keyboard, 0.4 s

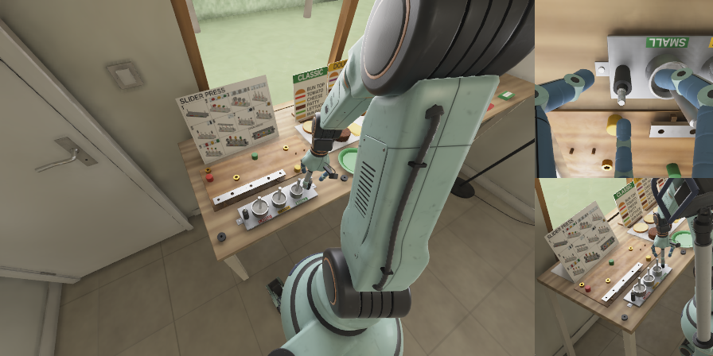R 173 583 412, 1 100 -3, -100 1 4, 68, tips 0 -42 147, 37 22 147, -36 21 146. Base. Head -30 55. Camera 670, 0 82 58, 100 0 0

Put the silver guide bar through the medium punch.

> a24 r58 w1 x1
